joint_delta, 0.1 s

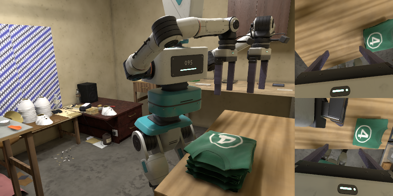R joints 117 6 -86 97 -64 96 -106, 334 33 1025, 2 -5 -100, 33 -94 5, 128. L joints 129 41 -106 108 -59 88 78, 400 154 1025, 2 -5 -100, 24 -97 5, 127. Torso joints 292. Base. Camera 893 -667 1212, -84 49 -24, 51 86 -4

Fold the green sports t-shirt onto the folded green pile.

R499507511493507498497501 L514519504512508534479501 B500500500
